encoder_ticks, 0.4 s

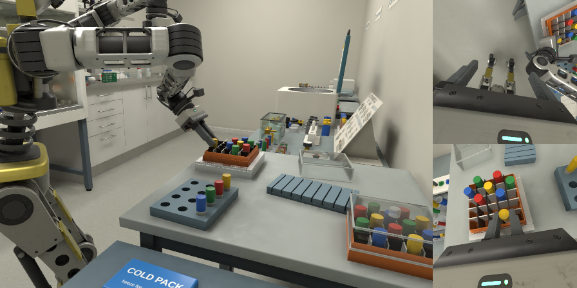R joints 95 26 -118 106 -126 97 -43, 485 -206 82, 45 -57 -69, -78 -62 0, 20. L joints 119 17 -89 88 117 -100 73, 402 27 326, 0 0 -100, 0 -100 0, 110. Torso joints 434. Base. Camera 25 -983 337, 50 82 -28, 86 -51 3
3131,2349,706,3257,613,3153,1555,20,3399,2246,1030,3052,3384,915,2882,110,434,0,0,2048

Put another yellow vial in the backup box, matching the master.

3128,2348,705,3255,611,3151,1557,31,3399,2245,1030,3051,3384,915,2882,110,434,0,0,2048
